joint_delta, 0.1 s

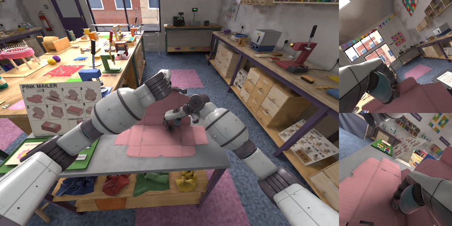R joints 60 26 -39 96 69 -75 -35, 699 -8 22, 1 10 -99, 23 97 10, 0, tips 20 55 151, 30 65 155, 7 61 153. L joints 76 28 -55 112 4 -82 59, 814 19 236, 51 0 -86, -86 -1 -51, 0, tips 21 -47 153, 30 -66 154, 6 -66 154. Torso joints 483. Base. Head 0 42. Camera 196 0 604, 74 0 -67, 0 -100 0

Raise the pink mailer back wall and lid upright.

R495499495495496503495501t505526488i499477489m500492496 L462525476593393482536500t502484494i500508497m500505499 B500500500
